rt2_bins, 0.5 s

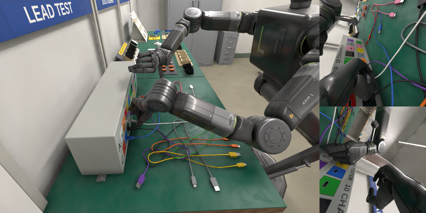R 659 128 207, 89 45 2, -44 87 22, 10, tips 18 29 106, 17 65 108, 6 44 74, -10 40 66, -21 39 60. L 645 200 26, 51 2 -86, -5 100 0, 0, tips 18 -40 108, 19 -51 109, 6 -45 62, -10 -44 55, -22 -42 50. Base. Camera 571 688 431, -2 -83 -56, -100 4 -2

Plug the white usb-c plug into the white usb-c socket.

0 128 128 128 128 128 128 229 128 128 128 128 128 128 128 128 128 128 128 128 128 128 128 129 128 128 128 128 128 255 129 122 122 130 133 122 128 128 128 128 129 128 128 128 128 128 128 128
